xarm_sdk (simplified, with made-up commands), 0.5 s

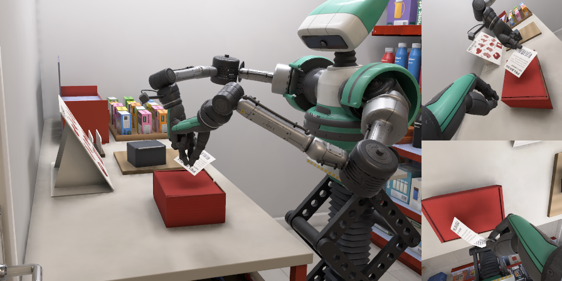R 466 -56 1054, -62 59 -52, 24 -49 -84, 0, tips 15 42 124, 17 51 125, 6 45 63, -10 43 56, -22 42 51. L 530 166 1073, 10 -18 -98, -48 85 -21, 0, tips 15 -42 124, 24 -50 125, 6 -50 125, -10 -42 60, -21 -41 54. Base. Camera 773 1298 1379, -25 -94 -22, -97 25 1
right.set_servo_cartesian([466.2, -56.3, 1054.0, -121.7, 9.5, 40.8])
right.set_gripper_position(0)
right.move_thumb(15.1, 41.9, 123.9)
right.move_index(16.6, 51.3, 125.2)
right.move_middle(6.3, 44.7, 62.9)
right.move_ring(-10.0, 43.3, 55.7)
right.move_little(-21.8, 41.7, 51.0)
left.set_servo_cartesian([530.0, 166.3, 1073.1, -168.1, -0.1, -150.8])
left.set_gripper_position(0)
left.move_thumb(15.1, -41.8, 124.0)
left.move_index(23.9, -50.3, 125.4)
left.move_middle(6.1, -50.2, 124.9)
left.move_ring(-9.6, -41.6, 60.5)
left.move_little(-21.3, -40.7, 54.5)
base.move(0.0, 0.0, 0.0)

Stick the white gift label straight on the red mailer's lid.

right.set_servo_cartesian([457.5, -36.0, 1045.0, -120.7, 11.3, 8.9])
right.move_thumb(20.1, 61.9, 114.9)
right.move_index(20.5, 32.5, 116.3)
right.move_ring(-10.1, 43.5, 55.5)
right.move_little(-21.1, 40.8, 51.7)
left.set_servo_cartesian([529.8, 166.1, 1073.1, -168.2, 0.0, -150.8])
left.move_thumb(15.9, -45.2, 122.9)
left.move_index(23.8, -48.2, 125.2)
left.move_middle(5.7, -48.8, 124.8)
left.move_ring(-9.8, -41.5, 59.7)
left.move_little(-21.0, -40.7, 54.5)
